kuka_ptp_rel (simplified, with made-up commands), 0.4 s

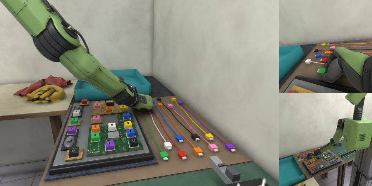R joints -2 35 41 9 105, 420 -545 13, 68 25 -69, 32 -95 -2, 16, tips 16 24 125, 15 66 125, 6 43 74, -10 40 66. Torso joints 853. Base. Camera -391 -640 359, 94 12 -32, 12 -99 -1

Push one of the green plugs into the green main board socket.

PTP_REL {A1 0.01, A2 0.03, A3 -0.27, A4 0.46, A5 0.02}
GRIP(0.0)
SET_thumb({thumb_x 1.3, thumb_y 20.7, thumb_z -4.8})
SET_index({index_x 2.4, index_y -19.5, index_z -4.7})
SET_middle({middle_x 0.1, middle_y 0.0, middle_z -3.1})
SET_ring({ring_x 0.0, ring_y 0.0, ring_z -3.1})
